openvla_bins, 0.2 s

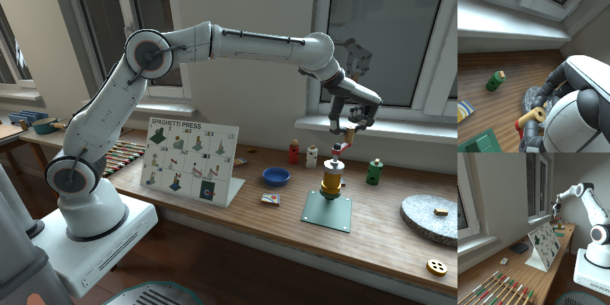R 385 -57 772, 13 90 41, 98 -17 7, 8, tips 24 44 155, 26 83 157, 9 64 89, -14 61 80, -31 60 72. Base. Camera 1397, -7 -88 -46

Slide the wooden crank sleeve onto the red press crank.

137 134 116 130 126 131 0 128 128 128 128 128 128 128 128 128 128 128 128 128 128 128 128 128 128
